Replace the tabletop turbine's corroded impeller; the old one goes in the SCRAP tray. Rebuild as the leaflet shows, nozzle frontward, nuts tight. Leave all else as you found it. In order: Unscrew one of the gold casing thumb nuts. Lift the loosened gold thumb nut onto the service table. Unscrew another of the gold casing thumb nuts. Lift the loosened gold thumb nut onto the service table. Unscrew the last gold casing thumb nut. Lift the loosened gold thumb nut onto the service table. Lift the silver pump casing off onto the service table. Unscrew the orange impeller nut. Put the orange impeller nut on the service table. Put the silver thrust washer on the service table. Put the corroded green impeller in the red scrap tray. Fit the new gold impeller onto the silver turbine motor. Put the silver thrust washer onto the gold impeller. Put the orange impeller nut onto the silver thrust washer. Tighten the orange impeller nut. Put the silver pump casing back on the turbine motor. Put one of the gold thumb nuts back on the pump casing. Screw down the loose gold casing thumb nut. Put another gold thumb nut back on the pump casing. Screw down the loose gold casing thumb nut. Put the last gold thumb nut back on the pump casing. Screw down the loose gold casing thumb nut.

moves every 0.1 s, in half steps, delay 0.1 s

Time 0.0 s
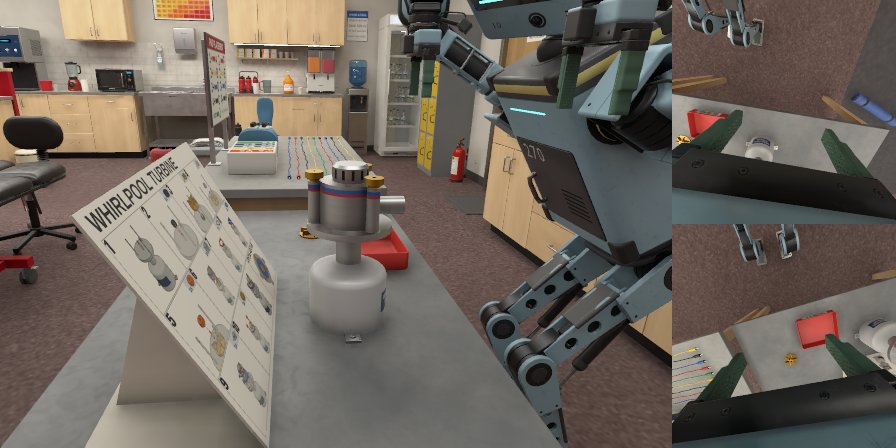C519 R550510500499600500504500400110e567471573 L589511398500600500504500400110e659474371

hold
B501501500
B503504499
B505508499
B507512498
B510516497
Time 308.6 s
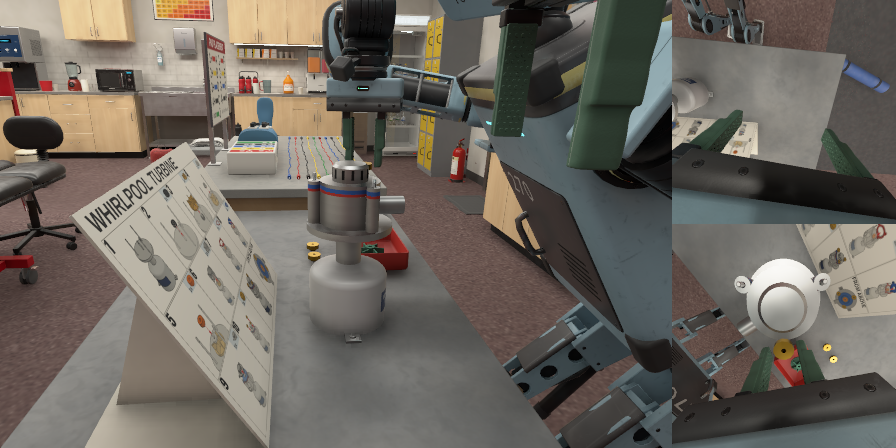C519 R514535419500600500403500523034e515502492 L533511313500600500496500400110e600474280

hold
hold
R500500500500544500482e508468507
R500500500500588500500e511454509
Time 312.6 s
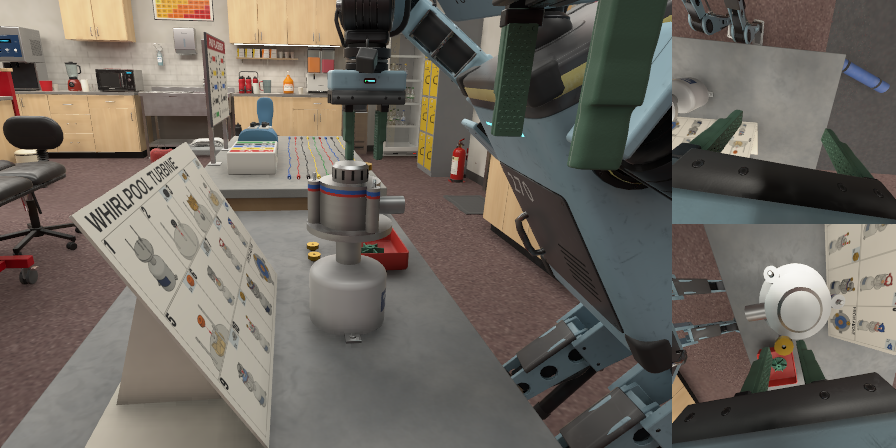C519 R514531419500600500402500481035e533462492 L533511313500600500496500400110e600474280

R498498500500402500500e481528509
R500500500500394500500
R502500500500390500500
R500500500498388500500e480534505
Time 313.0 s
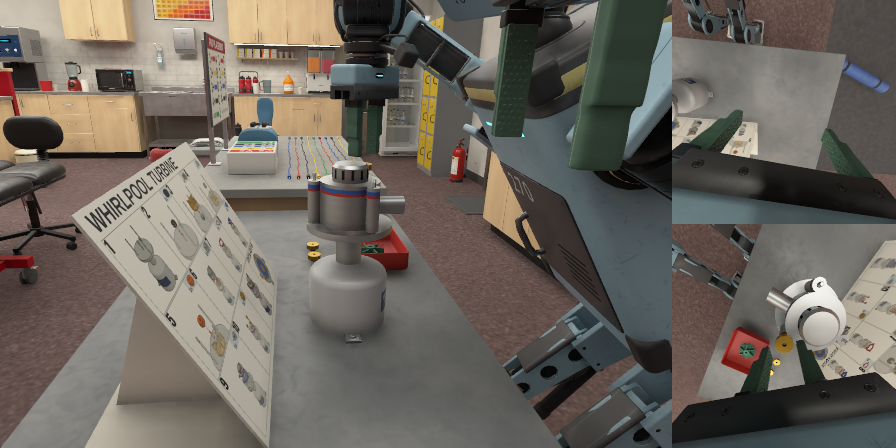C519 R514530419500600500441500419035e528470494 L533511313500600500496500400110e600474280

R500500500498388500500
R500500500500390500500
R500502500500390502500e484530499
R500500500500388502500
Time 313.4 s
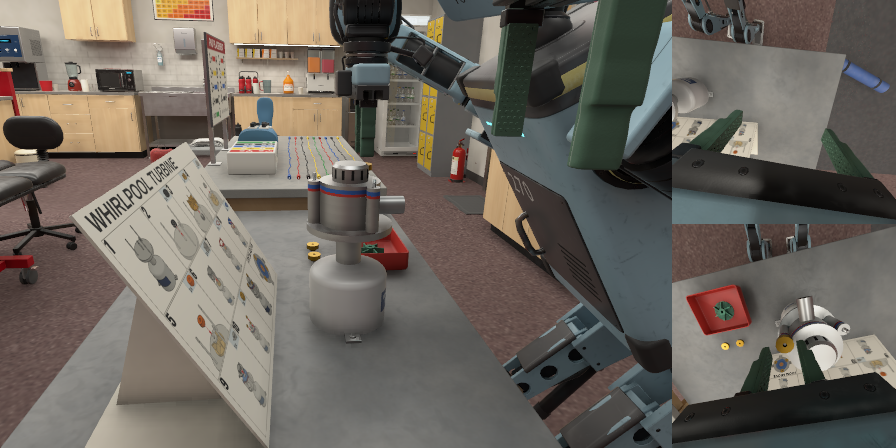C519 R514530419500600500522500402035e523478495 L533511313500600500496500400110e600474280

R500500500500390500500
R500500500500390500500e486530495
R500500500500388500500
R500500500500388500500e490524495
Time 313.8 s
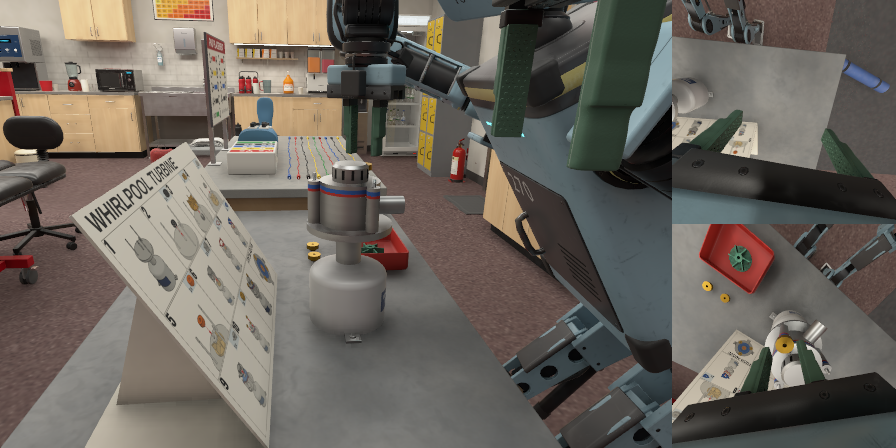C519 R514530419500600500587500451035e520485495 L533511313500600500496500400110e600474280

R500502498498390502500
R500500500498390502500
R500500500500390500500e491524491
R500500500500388500500
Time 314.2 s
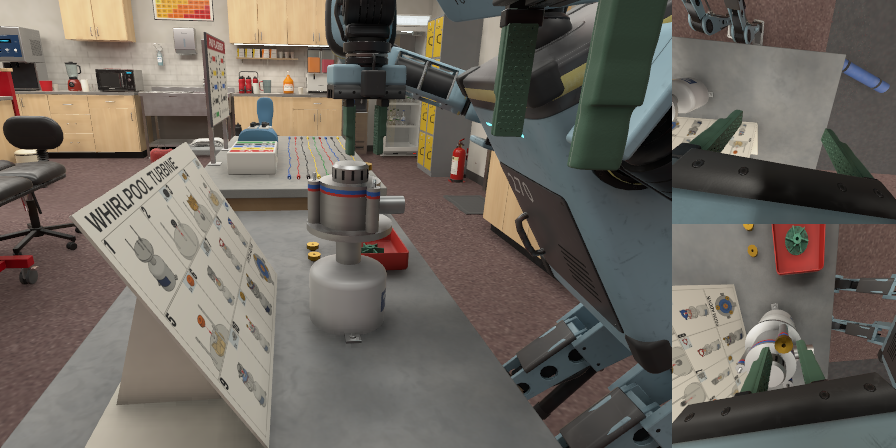C519 R514530419500600499594500533035e518491494 L533511313500600500496500400110e600474280

R500500500500388502500
R500500500500390502500e492524493
R500500500500388500500
R500502500498390500500e496516496
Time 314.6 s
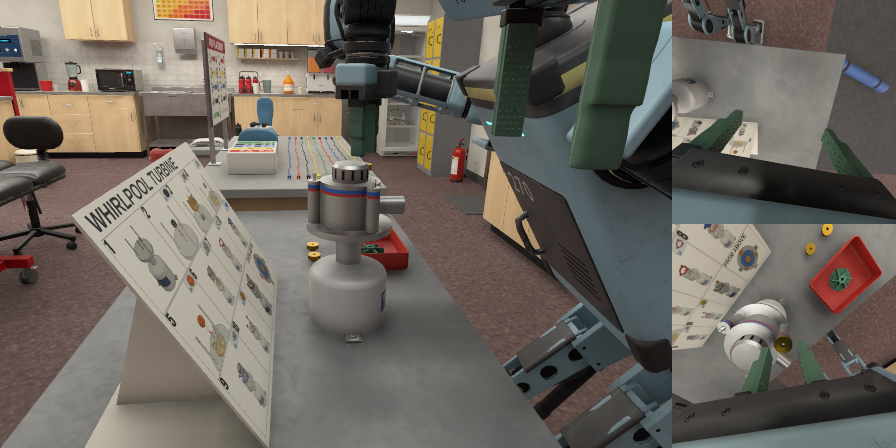C519 R514530419500600500538500592035e516496493 L533511313500600500496500400110e600474280

R500502500498390500500
R500498500500390502500
R500498500500390502500e498504498
R500502500498392500500e502494502
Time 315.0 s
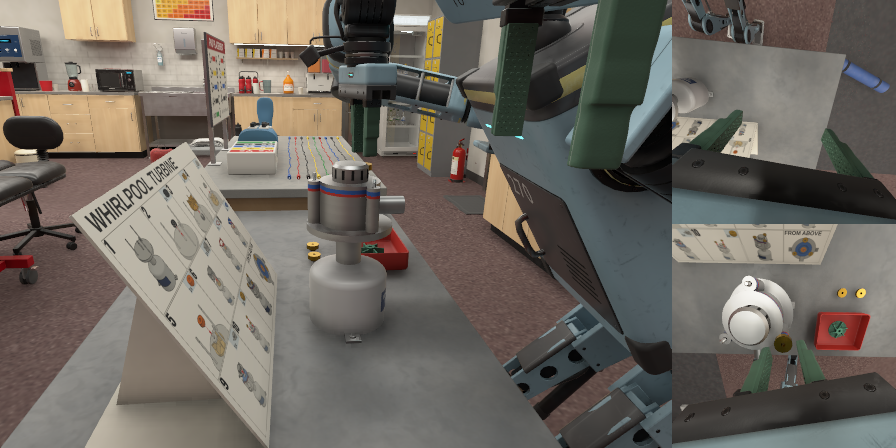C519 R514530419500600500456500590035e515501491 L533511313500600500496500400110e600475281

R500506500498392500500
R500516500500390500500e494522498
R500520500500418502500e500510502
R502526500500464500500e501498510
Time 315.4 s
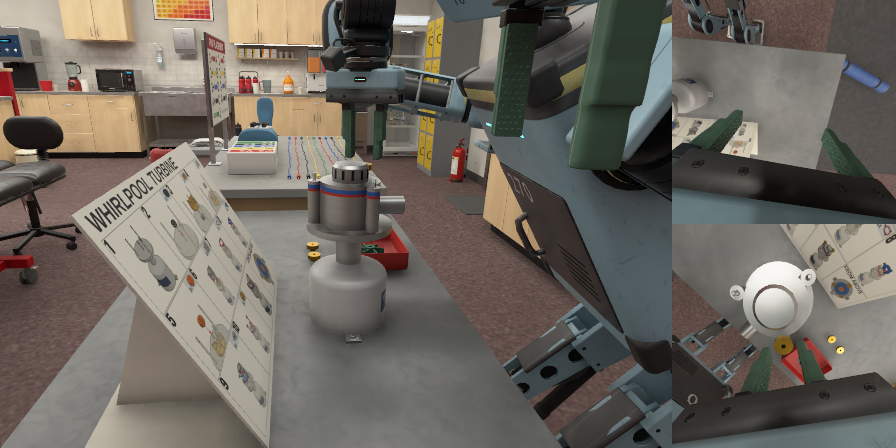C519 R514532419500600500405500532035e514503491 L533511313500600500496500400110e600474280

R500520500e503492510
R500510500
R500502500
hold
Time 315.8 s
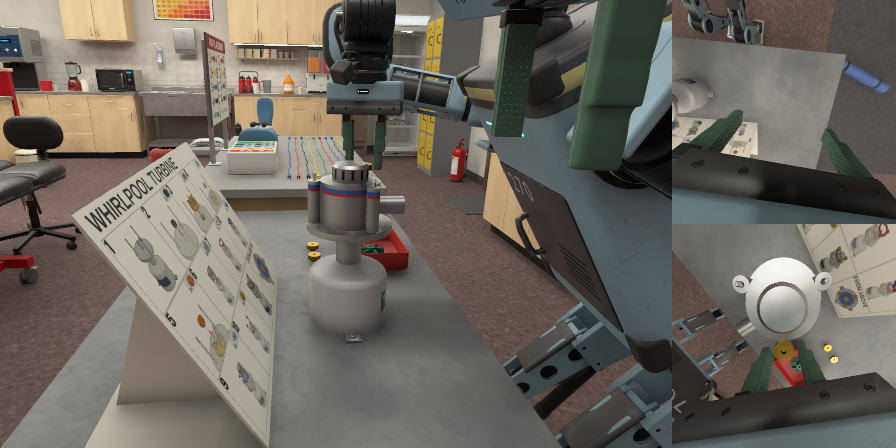C519 R514535419500600500403500524035e515502493 L533511313500600500496500400110e600474280

R500500500500500500481
R500500500500528500500e507470509
R500500500500570500500e511456513
R500500500500596500500
R500500500500604500500e508474505
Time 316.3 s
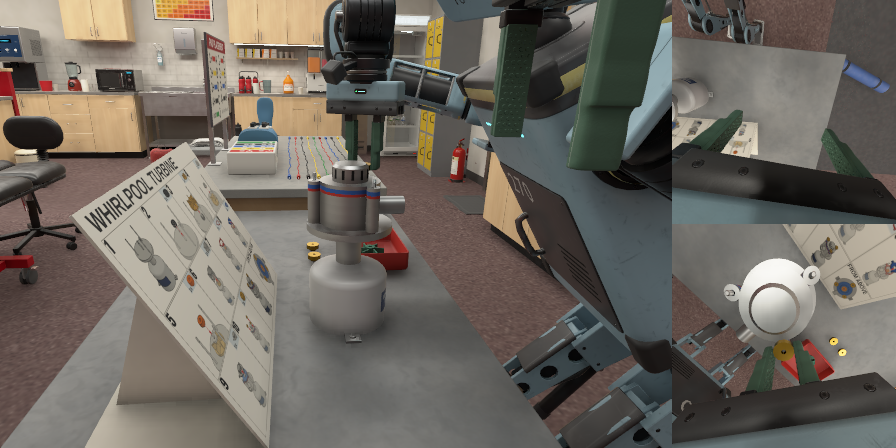C519 R514535419500600500412500547027e516497494 L533511313500600500496500400110e600474280

R498500500502604500500
R498500500502604500500
R498500500502604500500e508476505
R498500502502604500500
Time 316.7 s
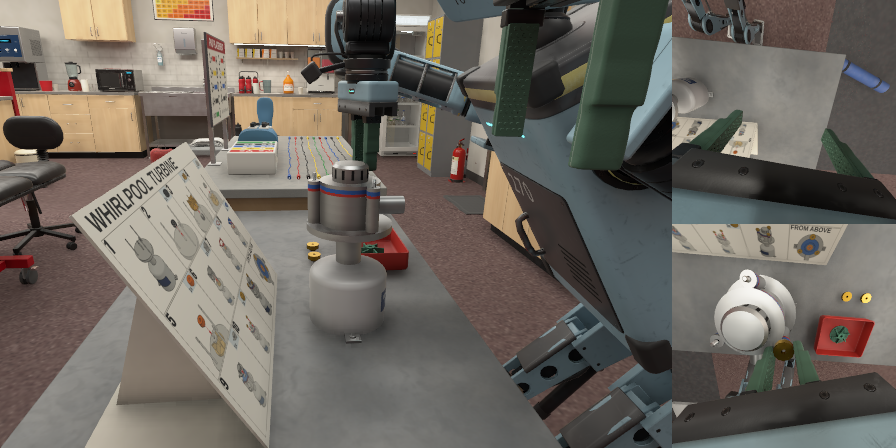C519 R515535419500600500470500596026e517492495 L533511313500600500496500400110e600474280

R498500502502604500500e510472503
R498500502502604498500
R498500502502604498500
R498500504502604498500
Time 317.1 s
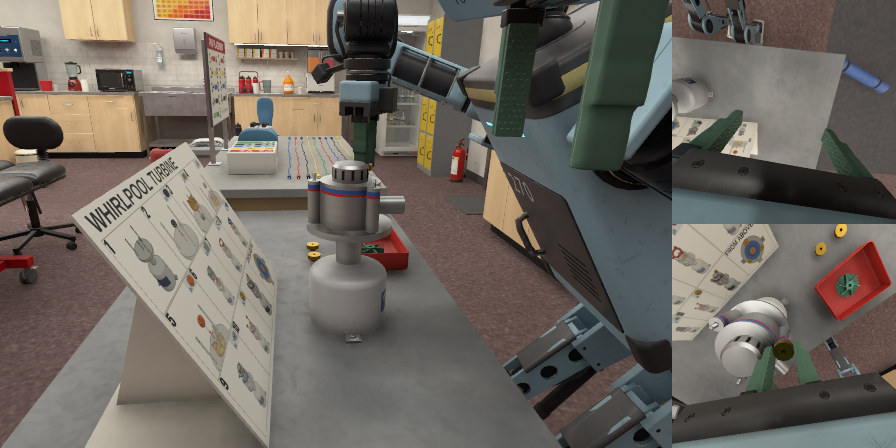C519 R515535419500600499547501589026e519487495 L533511313500600500496500400110e600474280

R498500504502604498500
R498500504502604498500
R500500504504604498500e512470497
R500500504504604498500
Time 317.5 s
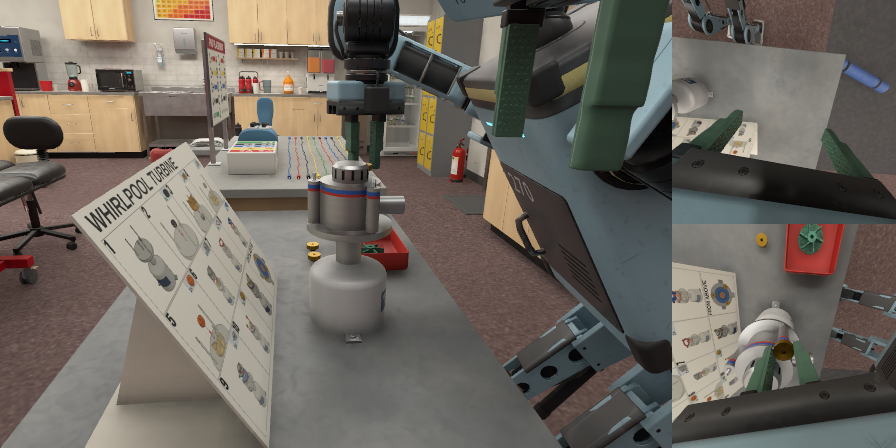C519 R514535419500600499596501529026e521483496 L533511313500600500496500400110e600474280

R500500504502604498500e514470497
R500500504502604498500
R500500504502604498500e516468495
R502500504500604498500
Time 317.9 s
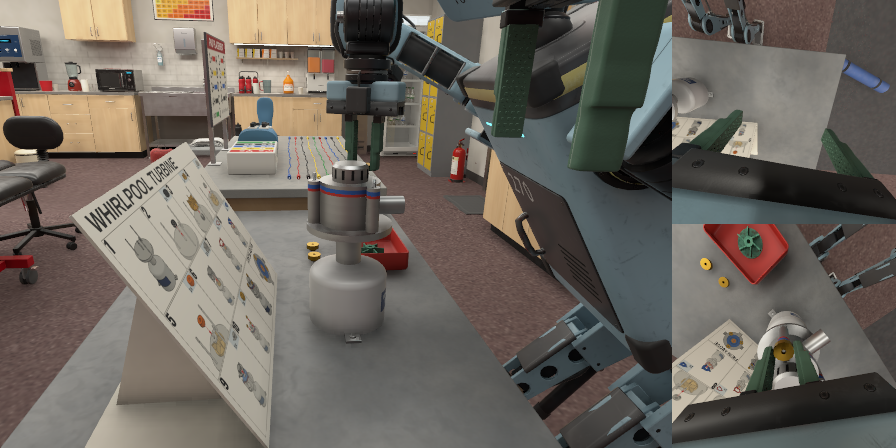C519 R514535419499600499588501453026e524476495 L533511313500600500496500400110e600474280

R502500504500604498500e520466495
R502500504500602496500
R502500502500602496500
R502500502500602498500e508486497
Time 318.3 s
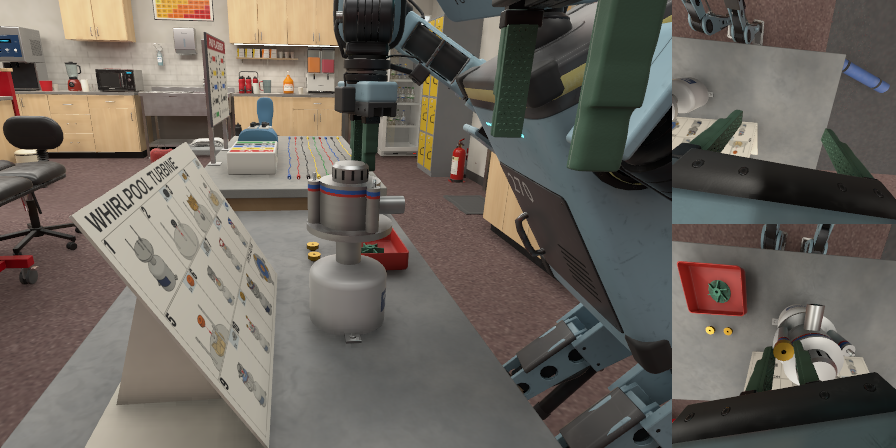C519 R514535419499600500529500404026e528469494 L533511313500600500496500400110e600474280

R502500502500600498500e502496498
R502500502500598498500e498504502
R502500502502600498500e500500500
R502500500502602498500
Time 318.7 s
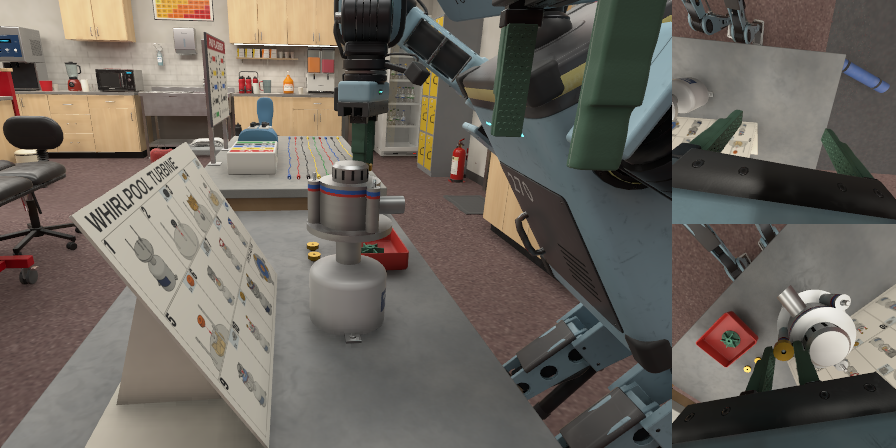C519 R514535419500600499455499411026e529468493 L533511313500600500496500400110e600474280

R502500500502602498500
R500500500502604498500e525464484
R500500500500584498500
R500500500500544500500
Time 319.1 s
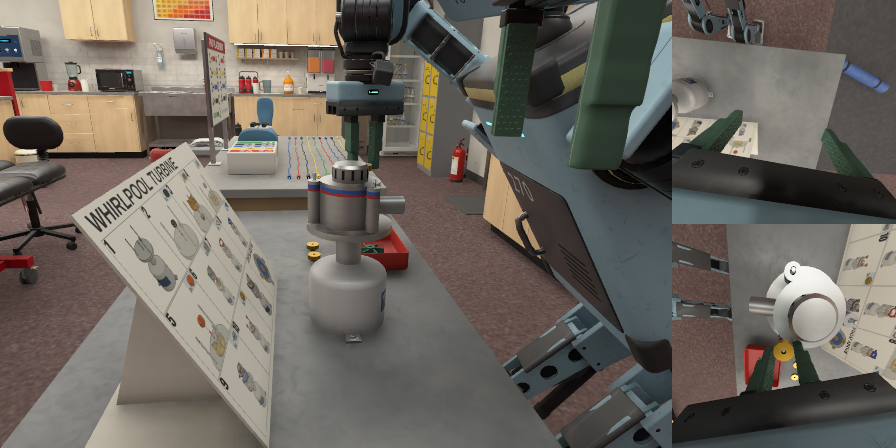C519 R514535419500600500405500468026e533462492 L533511313500600500496500400110e600474280

hold
hold
hold
R500482500500500500510e498504504
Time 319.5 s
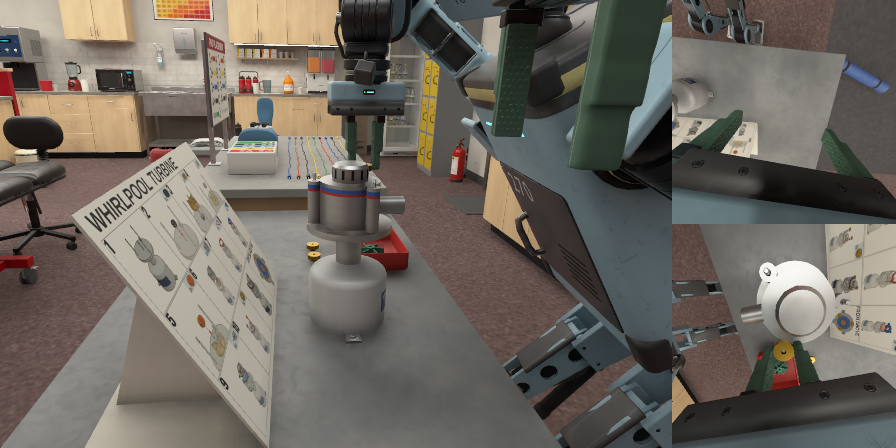C519 R514535419500600499401500487026e534461491 L533511313500600500496500400110e600474280

R500466500500492500508e489516513
R500468500500454500500e471542518
R500486500500416500500e453568517
R498496500500400500500e459564511
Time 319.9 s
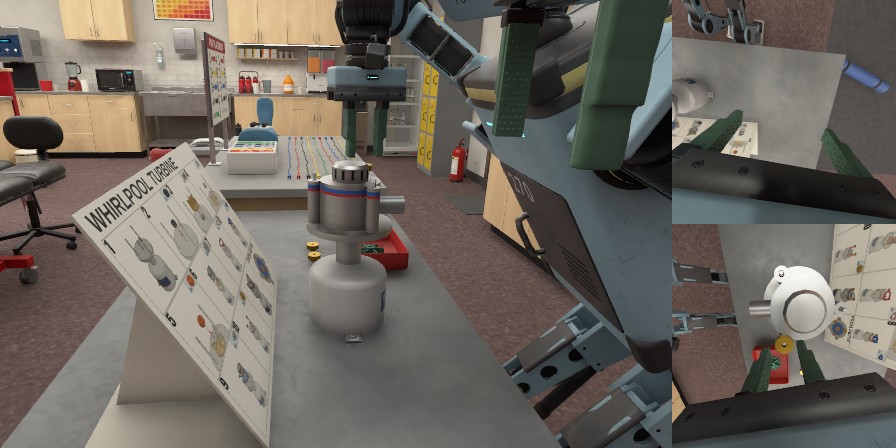C519 R514530419500600500407500464034e531465493 L533511313500600500496500400110e600474280

R500500500500396500500
R502502500500396500500
R502500500500396502500e484528499
R500500500500396500500
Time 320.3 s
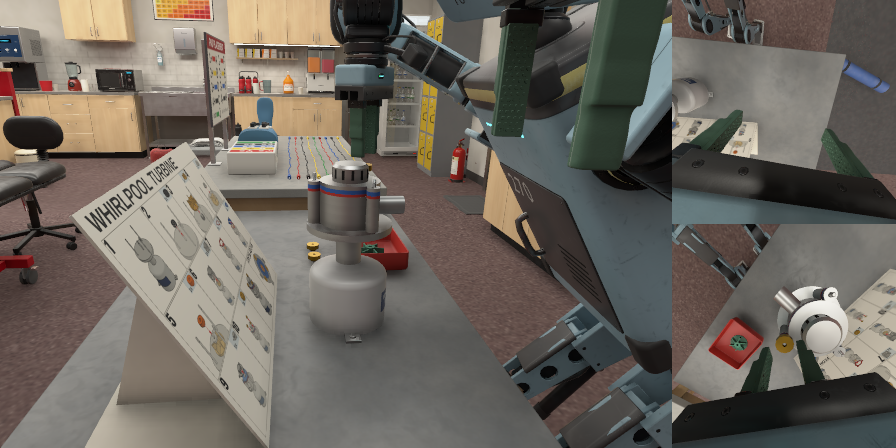C519 R514530419500600500459500409034e524477495 L533511313500600500496500400110e600474280

R500500500500396500500
R500502500500396500500e492516499
R500500500500396500500
R500500500500396500500e492518499
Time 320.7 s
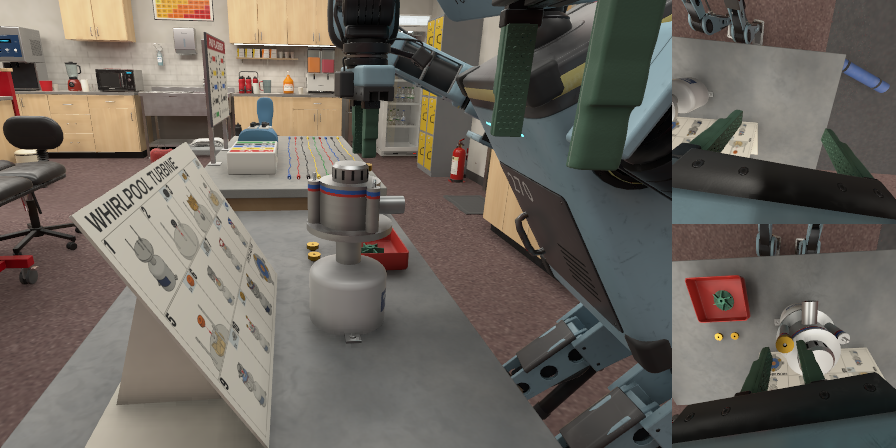C519 R514530419500600500537500407034e521482495 L533511313500600500496500400110e600474280

R500502500498396500500
R500500500498396502500
R500500500500396502500
R500500500500396500500e492520495
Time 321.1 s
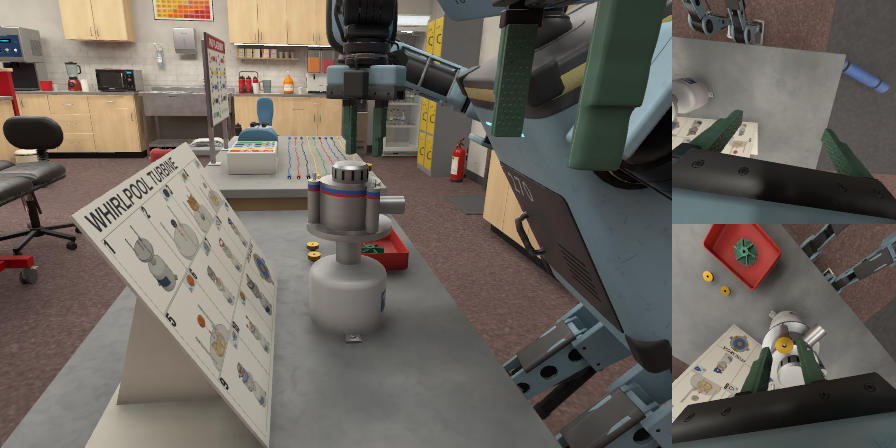C519 R514530419500600499592500460034e519488495 L533511313500600500496500400110e600474280

R500500498500396500500
R500500500500396502500
R500500500500396502500e500500500
R500500500500396500500e502494502
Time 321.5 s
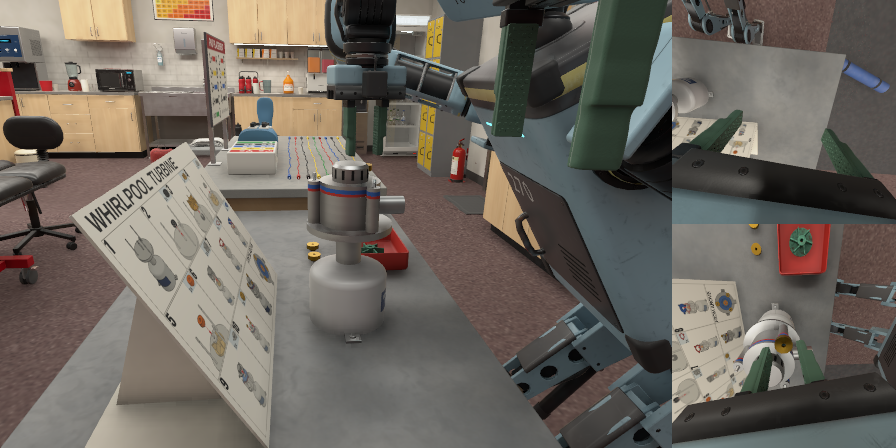C519 R514530419500600500593500537034e517493494 L533511313500600500496500400110e600474280

R500500500500394500500e500500500
R500502500498394500500e502496502
R500500500498396500500
R500498500500396502500e498506500
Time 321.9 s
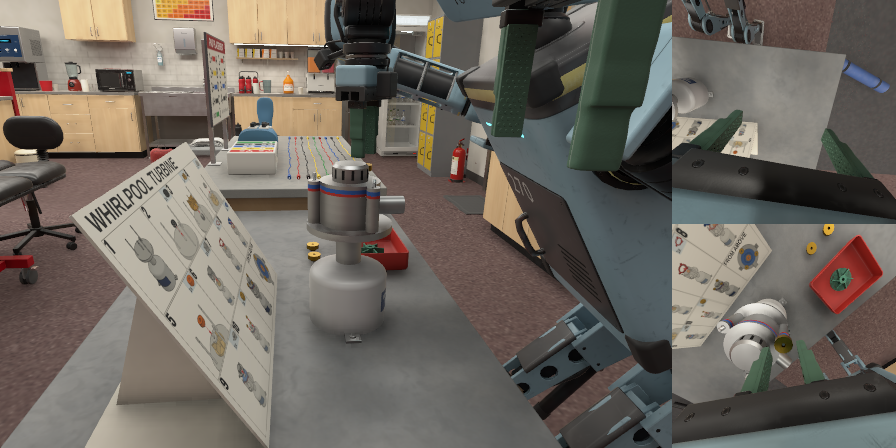C519 R514530419500600500538500593034e517492494 L533511313500600500496500400110e600474280

R500500500500396502500e500500500
R500500500500396500500e504488502
R500504500498402500500
R500520500498440500500e496516504
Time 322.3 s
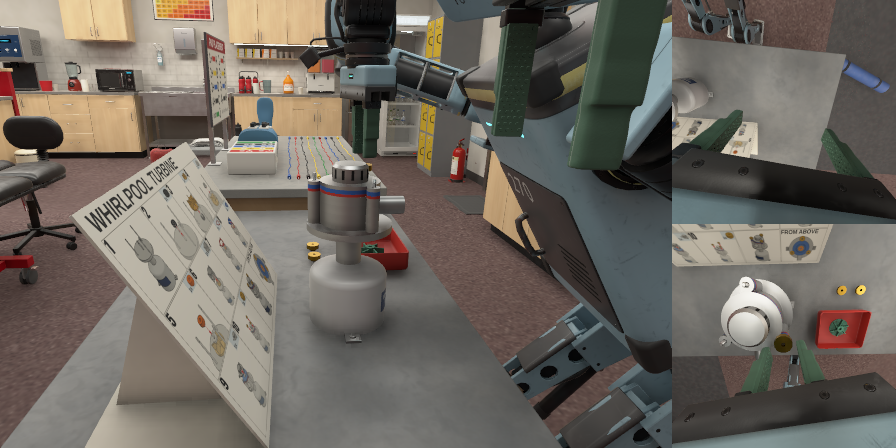C519 R514530419500600500461500592034e517492494 L533511313500600500496500400110e600474280

R500538500500480500500
R500528500
R500510500
hold
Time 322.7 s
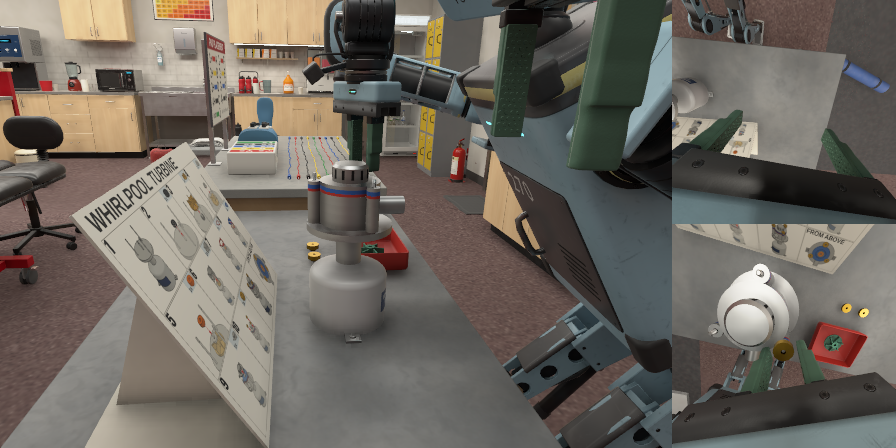C519 R514535419500600500446500584034e516495494 L533511313500600500496500400110e600474280

hold
R500500500500504500482
R500500500500514500500
R500500500500550500500
R500500502500586500500e508478507
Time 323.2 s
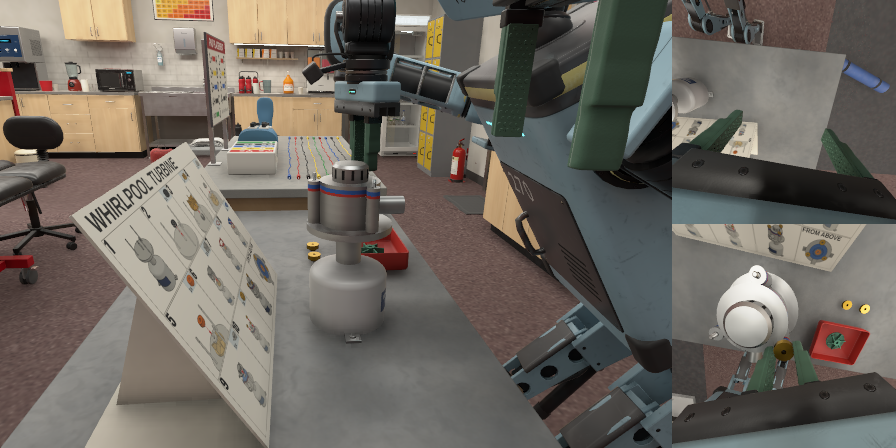C519 R514535419500600500454500589025e516495494 L533511313500600500496500400110e600474280

R498500502502604500500
R498500502502608498500
R498500502500608500500e510472503
R498500502502608500500
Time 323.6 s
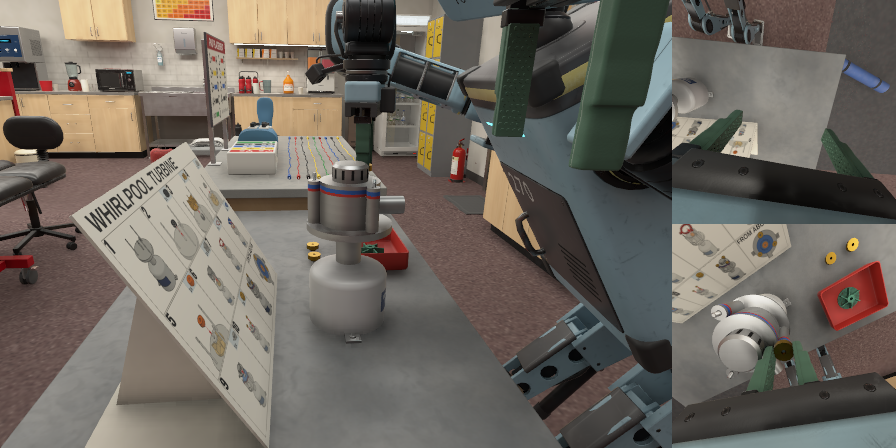C519 R514535419500600499530500596025e518491495 L533511313500600500496500400110e600474280

R498500502502608498500
R500500502502608498500e512470501
R500500504502608498500
R500500504502608498500
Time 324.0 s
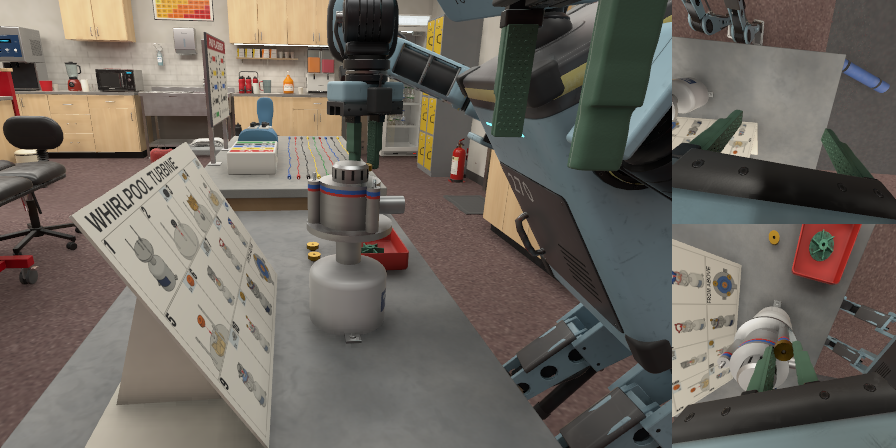C519 R514536419500600499590501544025e520485496 L533511313500600500496500400110e600474280

R500500504502610498500e514466497
R500500504502602498500
R500500502502564498500
R500500502502526500500
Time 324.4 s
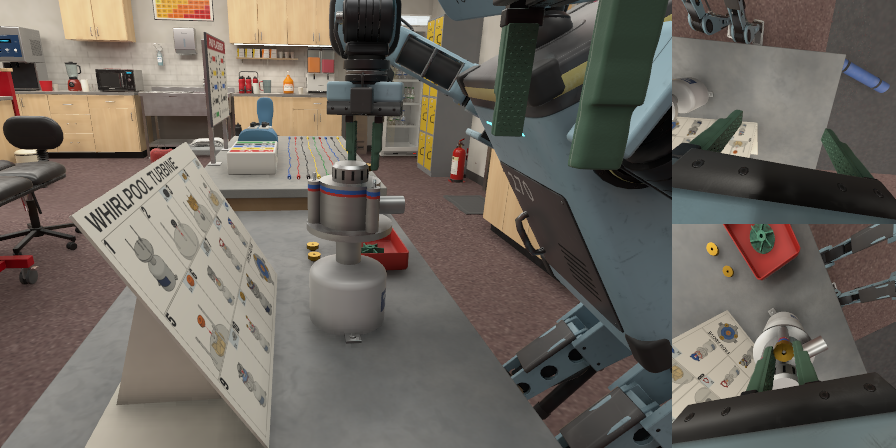C519 R514536419500600499596500473026e523479496 L533511313500600500496500400110e600474280

hold
R500500500500504500500
R500500500500504500510
hold
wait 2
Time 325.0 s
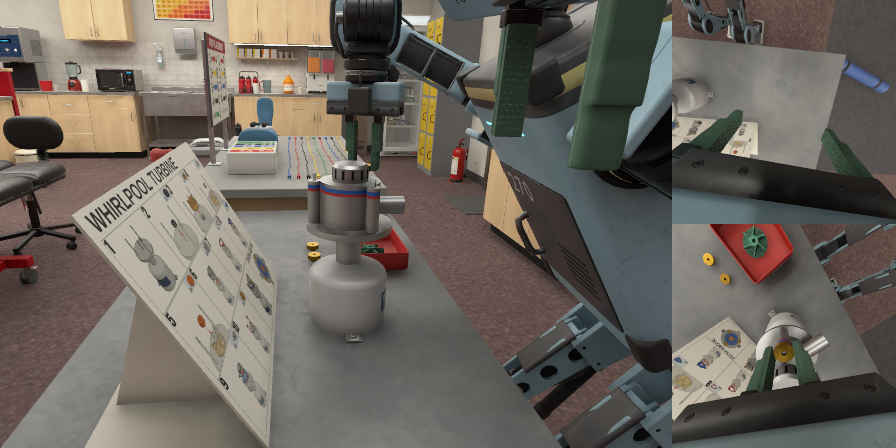C519 R514536419500600500595500468026e523478495 L533511313500600500496500400110e600474280

hold
hold
R500496500
R500476500
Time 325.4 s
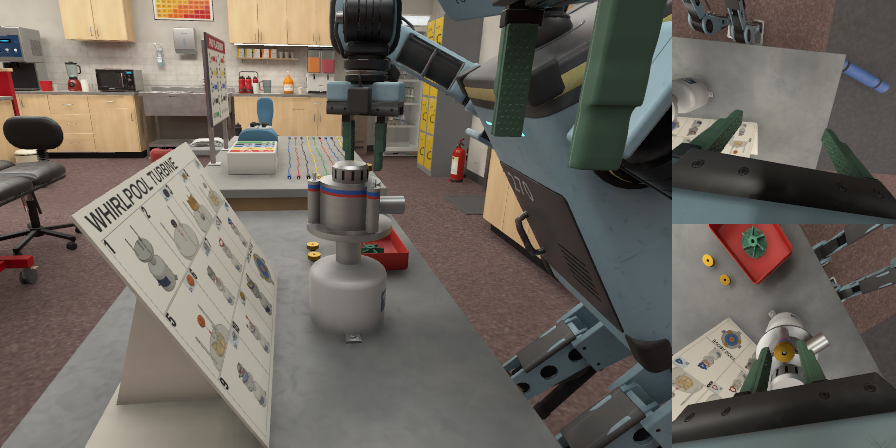C519 R514535419500600500594500467036e523478495 L533511313500600500496500400110e600474280

R498456504
R488454523e515482519
R477466549e517490541
R463482576e518506563
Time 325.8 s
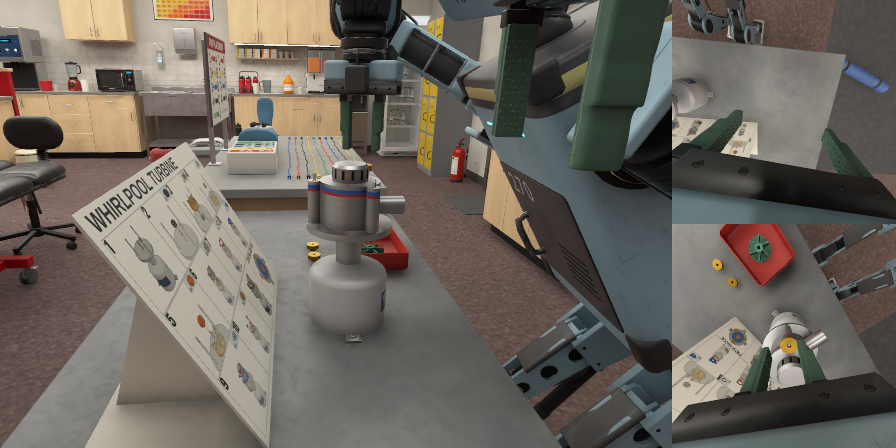C519 R513527423500600500594500467036e525475497 L533511313500600500496500400110e600474280

R452496597500502500500e519520577
R449504603e519528577
R451508603500502500500e523526574
R454528597e522532566
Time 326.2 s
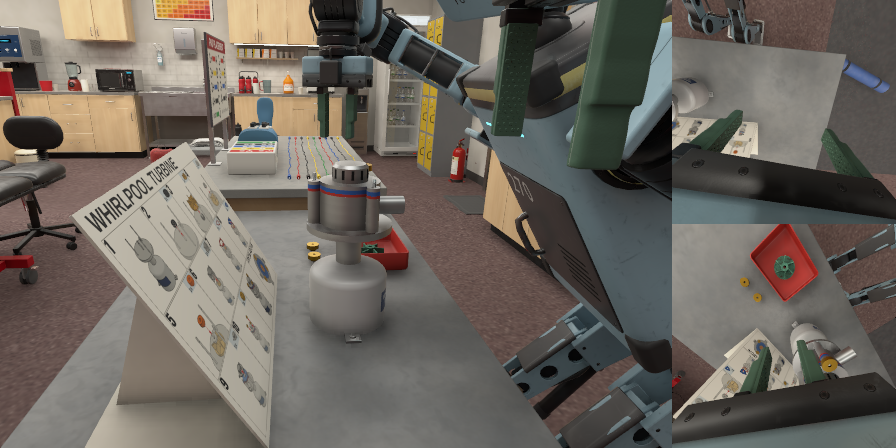C519 R503526443500600499594500466036e529479513 L533511313500600500496500400110e600474280

R456550587502502500500e518538557
R465576568502504500500
R477596547
R488608523
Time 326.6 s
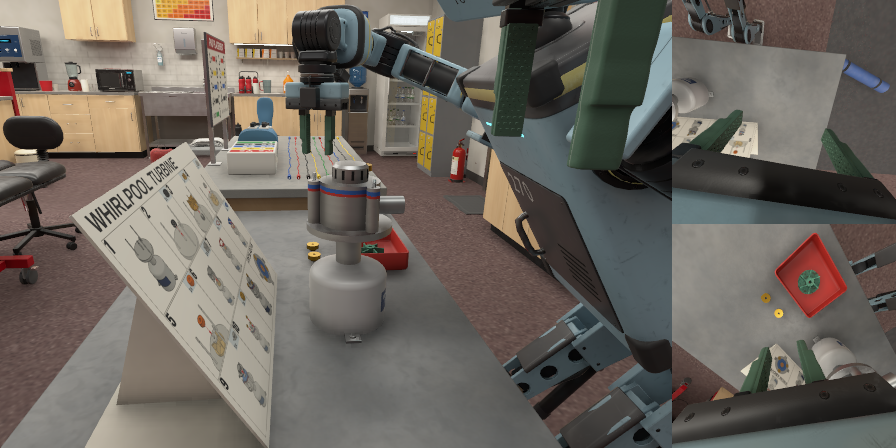C519 R494539460500600500593500464036e533487526 L533511313500600500496500400110e600474280

R495612510500502500500e491546509
R498614502e490542503
R500612500500502502500
R500600498500502502500
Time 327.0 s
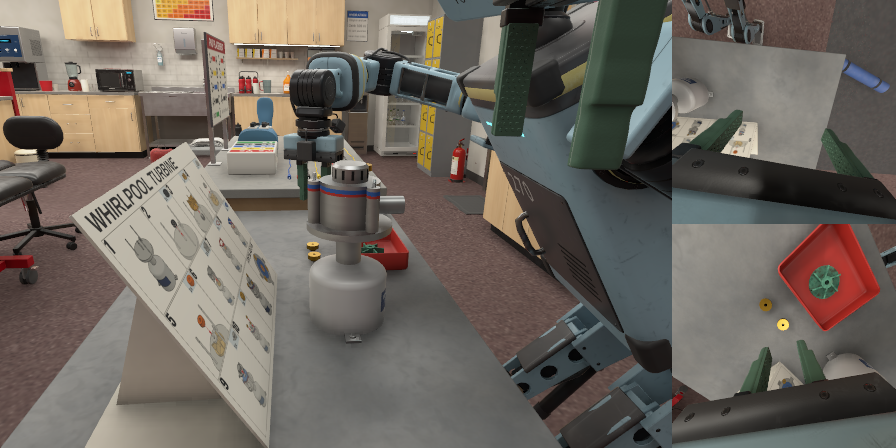C519 R493564463501600500593499463036e532498529 L533511313500600500496500400110e600474280

R500586500
R500564500
R500546500
R500524500
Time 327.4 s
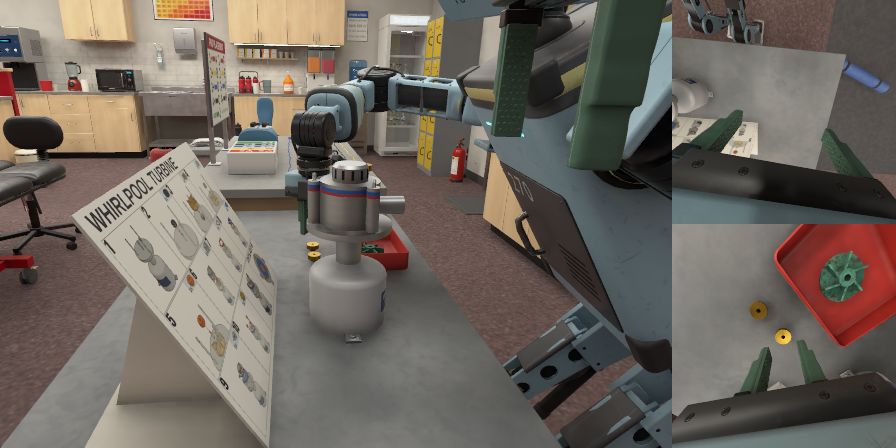C519 R493581463500600500593500462036e529508528 L533511313500600500496500400110e600474280

hold
hold
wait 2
R500520500e498502498
R500540502
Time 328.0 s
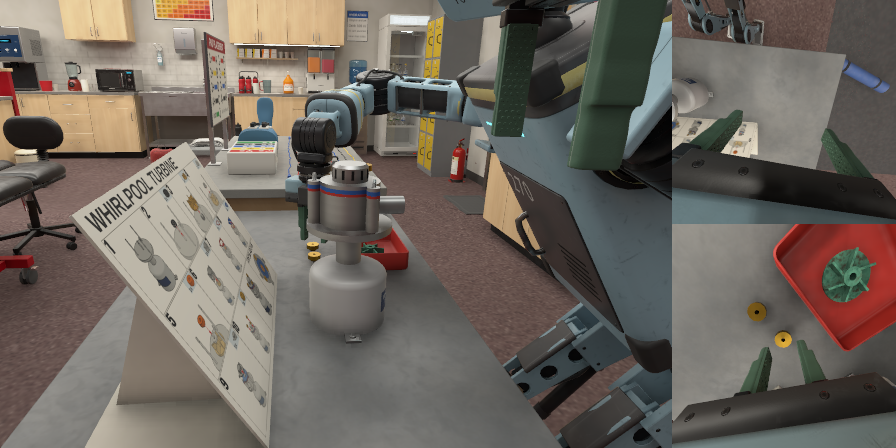C519 R493583463500600500593500462036e529509528 L533511313500600500496500400110e600474280

R500546502
R498540500
R500524500
hold
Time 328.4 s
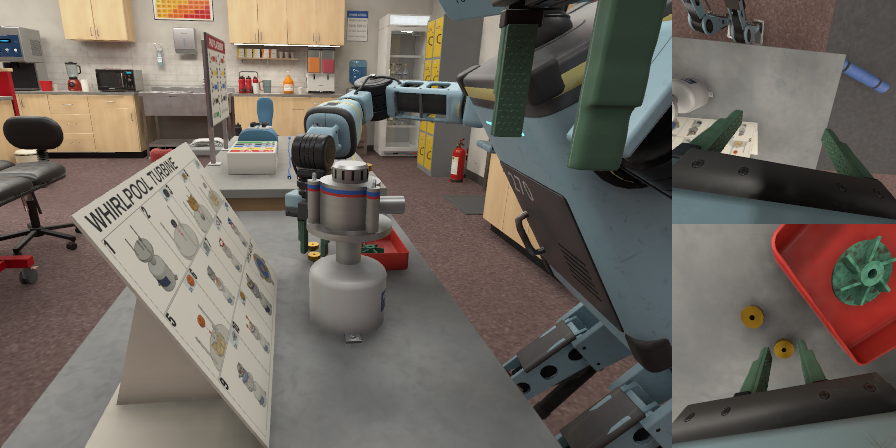C519 R493592463500600500593500462036e528513527 L533511313500600500496500400110e600474280

hold
hold
R500500500500500500480
hold
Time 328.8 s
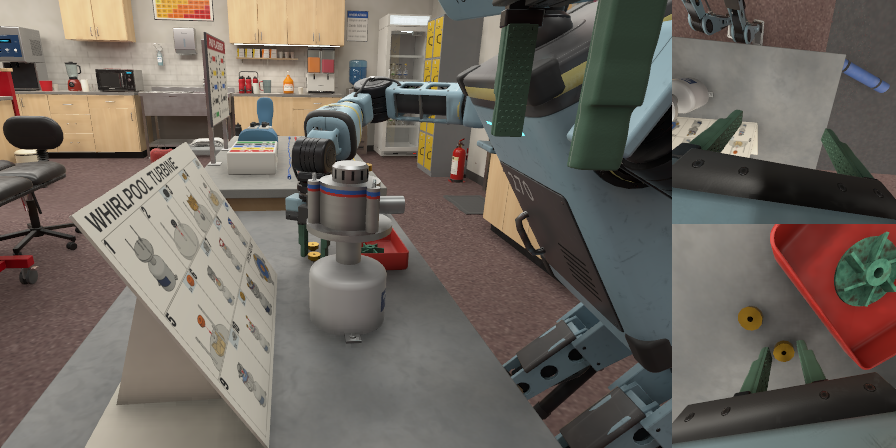C519 R493593463500600500593500462036e528514527 L533511313500600500496500400110e600474280

hold
hold
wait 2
R500474500500496500500
R500442500500486500500
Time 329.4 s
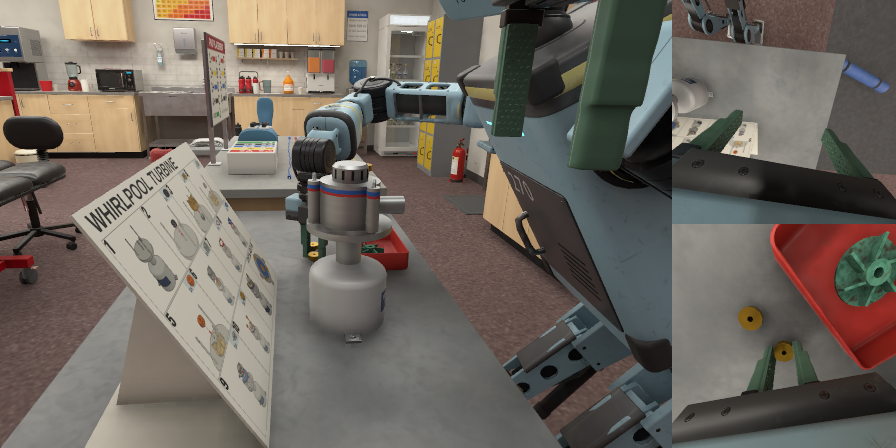C519 R493593463500600500593500462025e528514527 L533511313500600500496500400110e600474280

R500412500500458500500e509452509
R500392500500432500500e510444507
R500380500500420500500e514442505
R500376500500416500500
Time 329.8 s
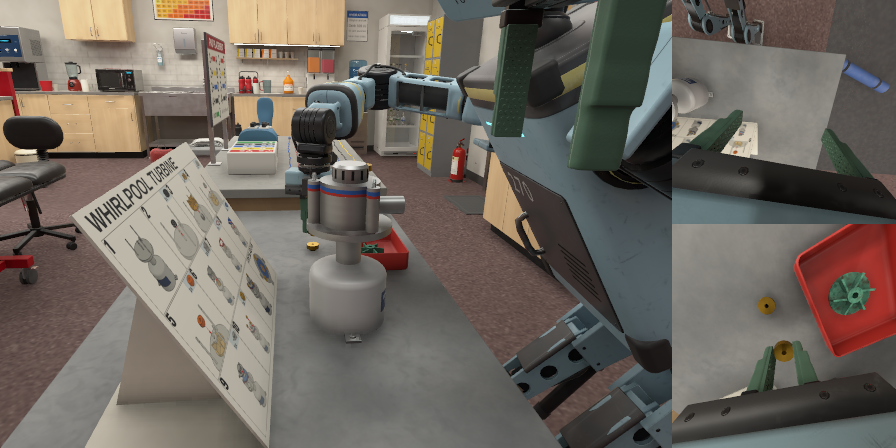C519 R493575463500600500600500491025e530505529 L533511313500600500496500400110e600474280

R500376498500412500500
R500378496500412500500
R501382486502408500500e501454482
R502388468500400500500e492454467
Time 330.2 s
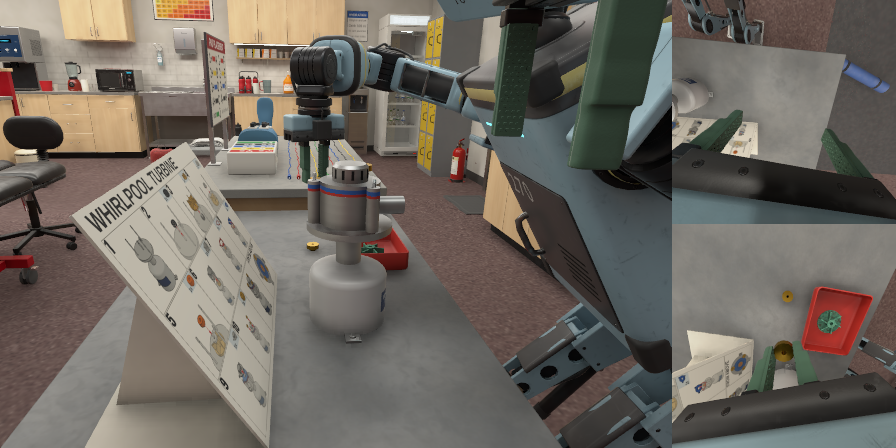C519 R493548463500600499584500554025e533495529 L533511313500600500496500400110e600474280

R504406444500396500500e477462446
R505430420500394500500e468474434
R507456398500396502500e459482415
R508478384500402502500e458492405
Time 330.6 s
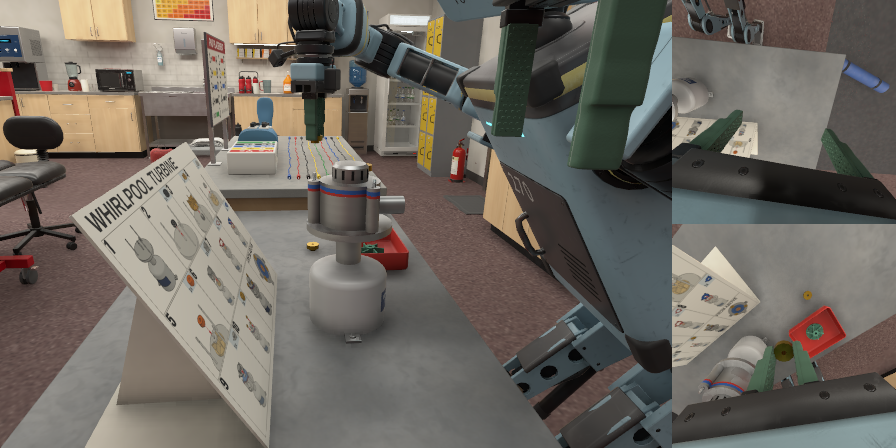C519 R494527451500600500522500598025e528486518 L533511313500600500496500400110e600474280

R508494378498408500500e461500399
R508500378498414500500e467504396
R508502380498418502500e475506396
R509506392498426502500e482506401
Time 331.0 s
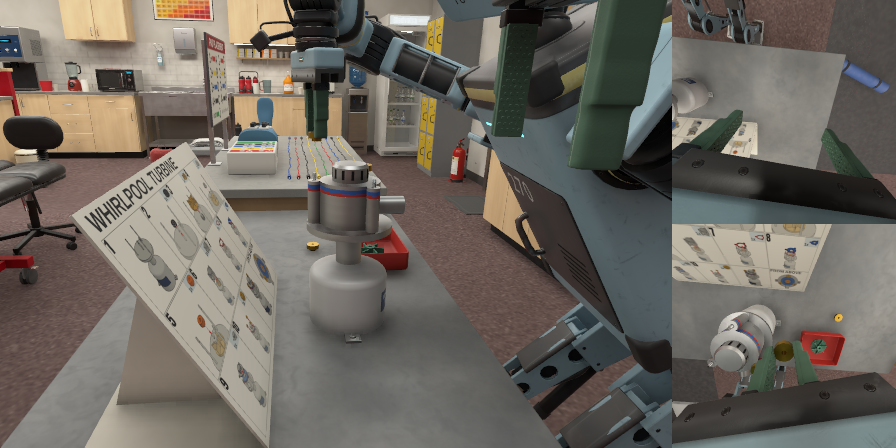C519 R496524425500600500453500588025e520485496 L533511313500600500496500400110e600474280

R505514424500446500500
R503524460500472500500
R499518488498490500500
hold
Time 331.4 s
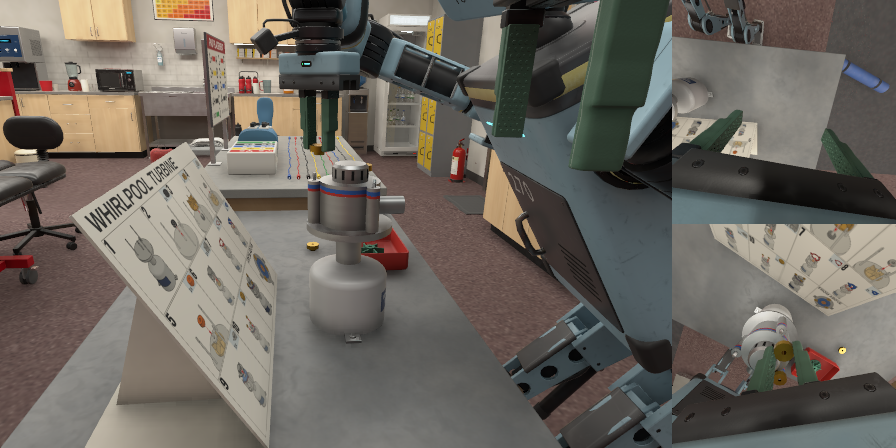C519 R497527408500600501422500563025e517488480 L533511313500600500496500400110e600474280

hold
R502500500
hold
hold
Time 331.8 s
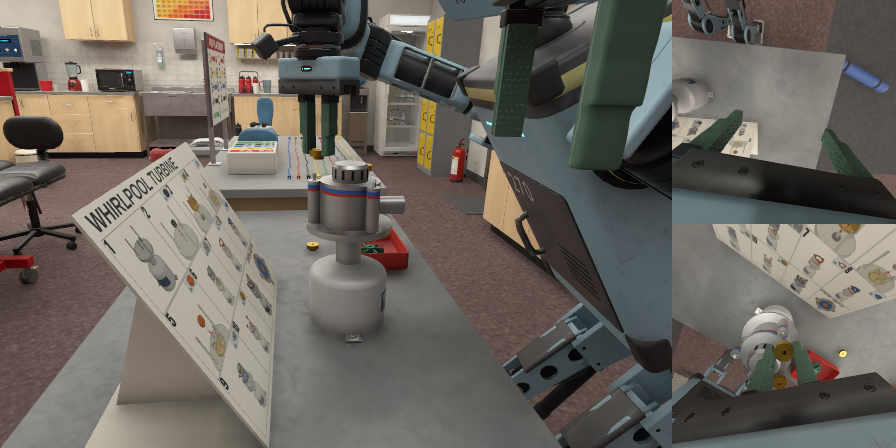C519 R497528408500600500421500562025e517488480 L533511313500600500496500400110e600474280

hold
R494510494
R491520487500500502500
R491522489
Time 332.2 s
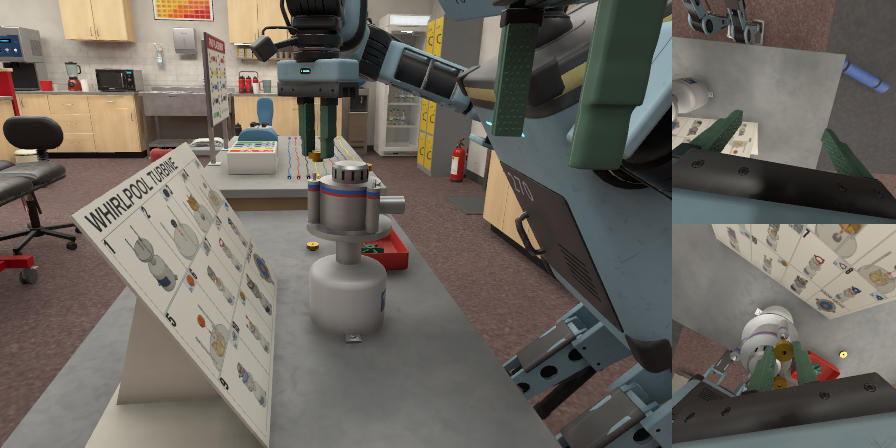C519 R496529407500600500421500562025e517489480 L533511313500600500496500400110e600474280

R494516494
R498512498
R500512500
hold
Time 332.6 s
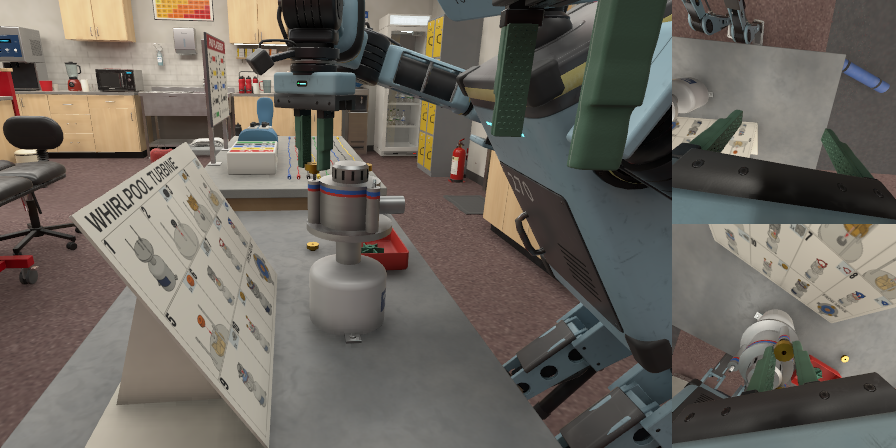C519 R495533406500600500421500562025e516491478 L533511313500600500496500400110e600474280

hold
hold
R500506500
R500510500
R500508500
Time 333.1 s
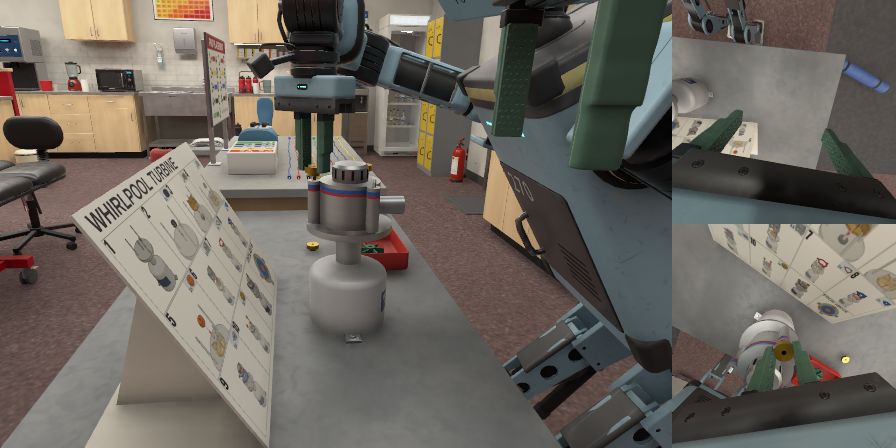C519 R495534406500600500421500562025e516492478 L533511313500600500496500400110e600474280

hold
hold
R500506500500544498500e502494500
R500506500500588498500
R500506500500604498500e506482502
